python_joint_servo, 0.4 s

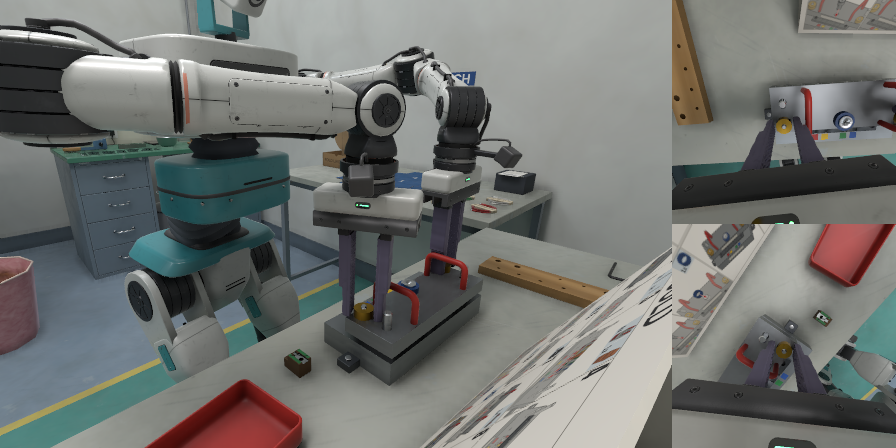R joints 88 34 -92 93 -91 87 -47, 489 -151 78, 0 1 -100, -96 -27 0, 33. L joints 100 12 -111 73 106 -75 50, 530 54 79, 0 0 -100, -12 -99 0, 33. Torso joints 315. Base. Camera 699 -528 344, -53 78 -32, 82 57 1
right.servo_j([1.542, 0.597, -1.605, 1.628, -1.595, 1.517, -0.813])
right.gripper.move(0.033)
left.servo_j([1.753, 0.208, -1.942, 1.266, 1.851, -1.313, 0.871])
left.gripper.move(0.033)
torso.move(0.315)
base.move(0.000, 0.000, 0.000)

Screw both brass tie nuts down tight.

right.servo_j([1.560, 0.595, -1.627, 1.624, -1.578, 1.507, -1.600])
right.gripper.move(0.000)
left.servo_j([1.807, 0.184, -2.027, 1.265, 1.930, -1.264, 1.633])
left.gripper.move(0.000)
torso.move(0.314)
